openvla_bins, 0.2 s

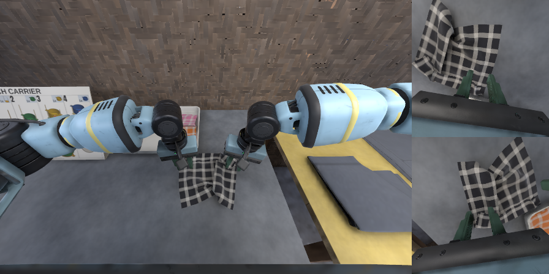R 96 99 474, -18 66 73, -97 -26 0, 32. L -73 100 479, 9 69 72, -99 14 -2, 30. Base. Head 0 46. Camera 1304, 0 -70 -72

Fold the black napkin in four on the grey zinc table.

132 140 115 129 137 135 75 131 141 117 128 120 127 74 128 128 128 128 128
